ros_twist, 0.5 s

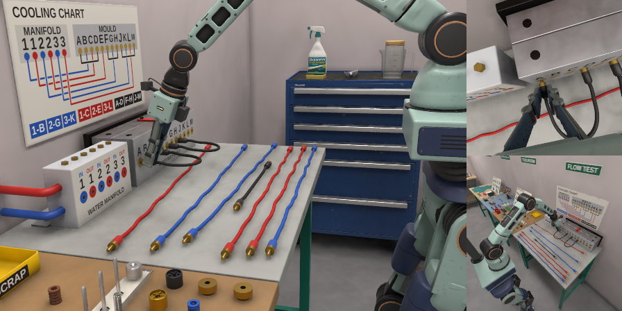R 715 61 75, 39 -1 -92, -1 -100 1, 16. Base. Camera 185 1081 398, 28 -92 -28, -96 -28 -3

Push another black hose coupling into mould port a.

twist: {linear: {x: 0.018, y: 0.001, z: 0.003}, angular: {x: -0.01, y: -0.01, z: 0.00}}
gripper: {position: 0.000}
cmd_vel: {linear: {x: -0.001, y: 0.000}, angular: {z: 0.000}}
